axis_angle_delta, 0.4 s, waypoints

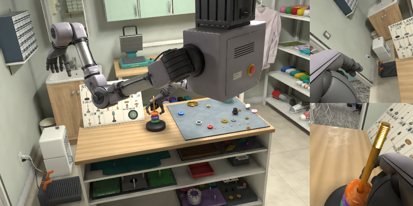R 625 -117 97, -23 29 -93, 84 54 -3, 37, tips 15 11 113, 24 82 116, 5 44 65, -12 41 58, -27 39 53. L 592 425 535, 0 0 -100, -100 0 0, 96, tips 15 12 123, 26 -105 124, 5 -106 125, -16 -106 122, -40 -102 103. Base. Camera -663 881 901, 72 -56 -41, -64 -77 -8

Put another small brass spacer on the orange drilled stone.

right position: 0.6 -4.1 1.2; rotation: -0.01 0.00 -1.00 5.1; gripper: 2.3; thumb: 0.0 1.2 -0.4; index: -0.1 -0.9 -0.6; middle: 0.0 0.0 1.0; ring: 0.0 -0.1 0.8; little: 0.0 -0.1 0.7
left position: 0.0 0.0 0.0
base: 0.0 0.0 0.0
